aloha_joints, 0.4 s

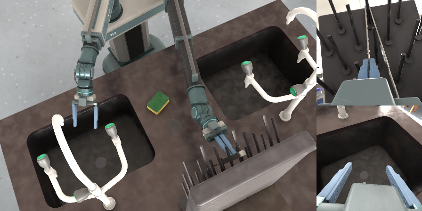R joints 40 4 11 0 -43 0, 502 -550 81, 56 -47 -68, -65 -76 0, 80. L joints -23 198 210 24 29 -32, 1004 -191 348, 88 -17 44, -14 -99 -9, 3. Torso joints 606. Camera 1184 -537 1438, -38 20 -90, 54 84 -5
[-0.407, 0.198, 0.210, 0.412, 0.502, -0.566, 0.04, 0.699, 0.004, 0.011, -0.003, -0.752, 0.003, 1.00, 0.606]

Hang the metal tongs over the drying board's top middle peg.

[-0.407, 0.199, 0.210, 0.408, 0.509, -0.561, 0.16, 0.699, 0.004, 0.011, -0.003, -0.751, 0.003, 1.00, 0.605]
